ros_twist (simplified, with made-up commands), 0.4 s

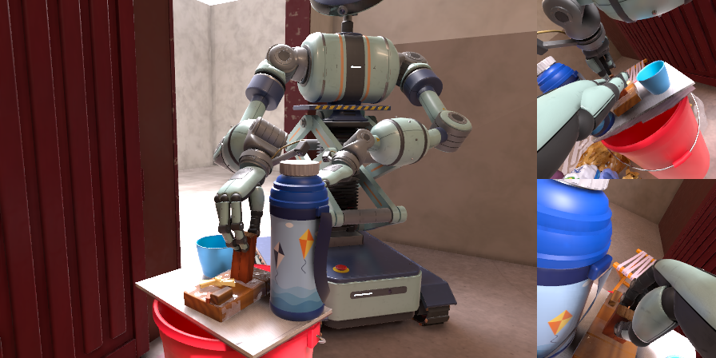R 623 -440 425, 21 4 -98, 62 -78 10, 10, tips 16 35 124, 23 60 125, 6 60 125, -10 41 59. L 475 -262 418, 16 -23 -96, -54 79 -28, 28, tips 55 -104 75, 27 -144 97, 4 -150 106, -17 -145 98. Camera 1241 -551 634, -96 23 -16, 23 97 1

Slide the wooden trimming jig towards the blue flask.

right_twist: {linear: {x: 0.044, y: -0.053, z: -0.015}, angular: {x: 0.00, y: 0.00, z: 0.00}}
right_gripper: {position: 0.000}
right_thumb: {thumb_x: -0.003, thumb_y: -0.003, thumb_z: 0.002}
right_index: {index_x: 0.000, index_y: 0.000, index_z: 0.000}
right_middle: {middle_x: 0.000, middle_y: 0.000, middle_z: 0.000}
right_ring: {ring_x: 0.000, ring_y: 0.003, ring_z: -0.005}
left_twist: {linear: {x: 0.000, y: 0.000, z: 0.000}, angular: {x: 0.00, y: 0.00, z: 0.00}}
left_gripper: {position: 0.028}
left_thumb: {thumb_x: 0.000, thumb_y: 0.000, thumb_z: 0.000}
left_index: {index_x: 0.000, index_y: 0.000, index_z: 0.000}
left_middle: {middle_x: 0.000, middle_y: 0.000, middle_z: 0.000}
left_ring: {ring_x: 0.000, ring_y: 0.000, ring_z: 0.000}
